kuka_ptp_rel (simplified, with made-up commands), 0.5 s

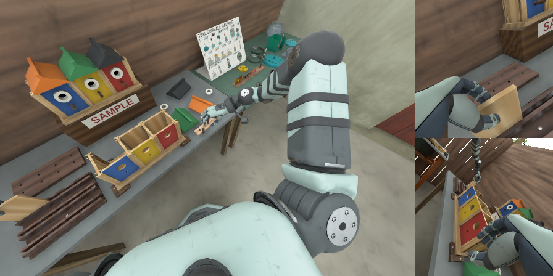R joints 125 22 -12 98 -60 -24 -76, 480 -168 963, 8 33 -94, 19 92 34, 24, tips 13 21 104, 18 58 106, 3 58 105, -10 58 102. L joints 106 73 -8 38 -49 -36 -5, 423 662 911, 20 -41 -89, -92 -39 -2, 28, tips 12 -19 105, 20 -59 105, 5 -60 105, -9 -33 55. Torso joints 748. Base. Camera 116 -23 1468, 50 -19 -85, -35 -94 0

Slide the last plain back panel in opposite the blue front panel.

R: GRIP(24.3)
L: PTP_REL {A1 -0.03, A2 -0.06, A3 0.03, A4 0.03, A5 0.05, A6 0.05, A7 0.00}
L: GRIP(0.0)
L: SET_thumb({thumb_x 1.4, thumb_y -19.5, thumb_z -2.0})
L: SET_index({index_x -2.0, index_y 9.9, index_z -1.0})
L: SET_middle({middle_x -2.4, middle_y 11.4, middle_z -2.4})
L: SET_ring({ring_x 0.0, ring_y 1.7, ring_z -6.0})
